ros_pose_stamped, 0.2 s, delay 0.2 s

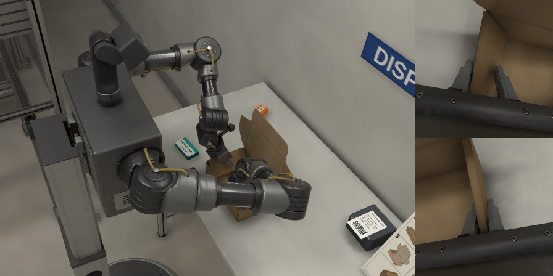R 492 -147 907, 43 3 -90, 6 -100 0, 14. L 482 82 941, 46 0 -89, 3 -100 2, 39. Base. Camera -132 -946 2260, 32 63 -71, 91 -42 4
right_pose: {position: {x: 0.4924, y: -0.1466, z: 0.9068}, orientation: {x: -0.974, y: -0.027, z: -0.223, w: 0.007}}
right_gripper: {position: 0.0142}
left_pose: {position: {x: 0.4819, y: 0.0818, z: 0.9410}, orientation: {x: 0.972, y: 0.019, z: 0.235, w: 0.003}}
left_gripper: {position: 0.0390}
base: {forward: 0.0000, left: 0.0000, turn_left: 0.000}

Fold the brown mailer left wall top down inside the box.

right_pose: {position: {x: 0.4936, y: -0.1470, z: 0.9029}, orientation: {x: -0.972, y: -0.027, z: -0.233, w: 0.006}}
left_pose: {position: {x: 0.4825, y: 0.0916, z: 0.9166}, orientation: {x: 0.972, y: 0.017, z: 0.236, w: -0.002}}
left_gripper: {position: 0.0211}
